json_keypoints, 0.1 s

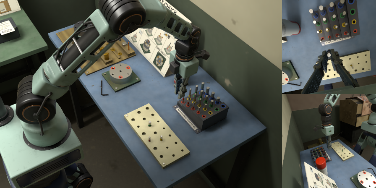R 544 -12 117, 0 2 -100, 0 -100 -2, 11. Base. Camera -52 -704 1080, 35 58 -74, 85 -52 -1
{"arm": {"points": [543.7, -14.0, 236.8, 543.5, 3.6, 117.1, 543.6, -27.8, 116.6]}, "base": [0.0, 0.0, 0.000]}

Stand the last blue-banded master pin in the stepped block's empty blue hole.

{"arm": {"points": [584.7, -46.4, 242.8, 585.5, -35.0, 122.9, 585.6, -55.0, 122.7]}, "base": [-0.2, 0.0, 0.000]}
